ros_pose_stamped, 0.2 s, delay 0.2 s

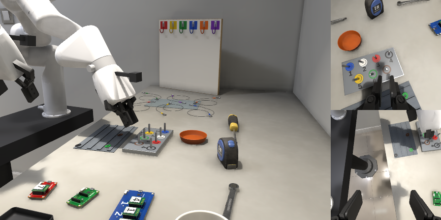R 452 -190 188, -6 43 -90, 100 1 -6, 89. L 618 30 84, 53 -9 -84, -19 -98 -1, 15. Camera 1025 -657 336, -38 88 -28, 92 39 0
right_pose: {position: {x: 0.4523, y: -0.1898, z: 0.1885}, orientation: {x: -0.690, y: -0.689, z: -0.135, w: 0.176}}
right_gripper: {position: 0.0890}
left_pose: {position: {x: 0.6176, y: 0.0302, z: 0.0843}, orientation: {x: 0.955, y: -0.094, z: 0.280, w: 0.020}}
left_gripper: {position: 0.0153}

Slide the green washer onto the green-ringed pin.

right_pose: {position: {x: 0.4521, y: -0.1898, z: 0.1885}, orientation: {x: -0.690, y: -0.689, z: -0.135, w: 0.176}}
left_pose: {position: {x: 0.5809, y: -0.0074, z: 0.0734}, orientation: {x: 0.949, y: -0.040, z: 0.311, w: -0.002}}
left_gripper: {position: 0.0369}
